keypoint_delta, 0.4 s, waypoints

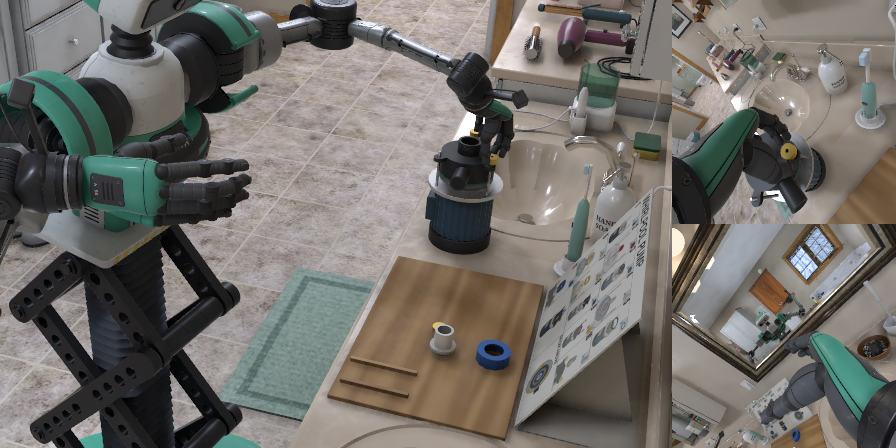R -127 491 963, 74 4 67, 67 -6 -74, 96, tips 15 -12 123, 21 106 124, 4 106 125, -13 107 122, -28 104 102. L 340 845 1702, 1 100 -1, -62 0 -78, 31, tips 16 -24 125, 24 -70 125, 6 -69 125, -10 -40 66, -21 -39 60. Base. Camera 1077, 2 51 86, 100 -4 0

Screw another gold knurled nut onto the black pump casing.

R500501500500500500500500500 L500501496541499488461499518t500500500i500500500m500499500r500500500l500500500 B500500500
